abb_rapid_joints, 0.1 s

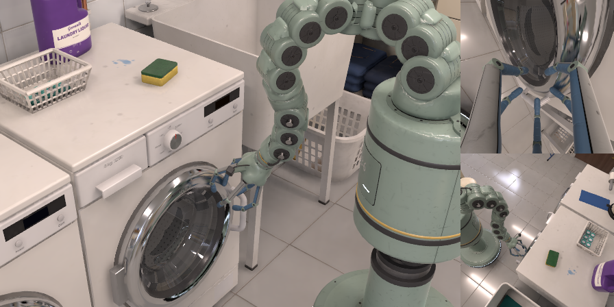R joints 43 28 -29 29 -149 16 -73, 440 -238 558, 45 -35 -82, -49 -86 10, 65, tips 0 -40 191, 34 -11 191, 21 29 191, -24 33 192, -39 -13 191. Torso joints 80. Camera 574 1117 1618, -9 -82 -56, -100 10 1
MoveAbsJ [43.5,28.3,-28.7,28.8,-149.3,16.5,-73.2], vmax, fine, tool0;
g_MoveTo 65.3;
Set_thumb [0.0,-40.4,191.3];
Set_index [34.3,-11.1,190.7];
Set_middle [20.8,28.6,190.7];
Set_ring [-24.0,33.0,191.6];
Set_little [-38.7,-12.6,191.4];
Set_torso [79.5];

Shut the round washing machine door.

MoveAbsJ [40.1,28.3,-28.7,29.5,-146.6,17.4,-70.6], vmax, fine, tool0;
g_MoveTo 72.9;
Set_thumb [0.0,-40.7,191.6];
Set_index [43.8,-14.1,192.1];
Set_middle [27.8,38.1,192.7];
Set_ring [-23.7,33.1,191.6];
Set_little [-38.9,-12.9,191.5];
